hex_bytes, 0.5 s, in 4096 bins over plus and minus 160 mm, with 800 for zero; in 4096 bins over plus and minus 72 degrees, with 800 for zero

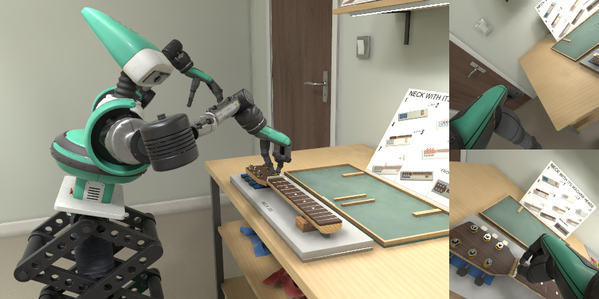R 125 344 1111, 0 100 0, 97 0 25, 0, tips 15 39 124, 16 56 126, 7 44 74, -9 40 66, -21 39 60. L -83 209 1537, 0 100 0, -97 0 -26, 96, tips 15 12 123, 21 -106 124, 4 -106 125, -13 -107 122, -28 -104 102. Base. Camera 432, -1 25 97, 100 5 0

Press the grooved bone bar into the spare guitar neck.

8077F5823800800800ABA80169E8007F095C800800800800800800800800800800800800800800800800000800800800800800800800800800800800800800800800800800800
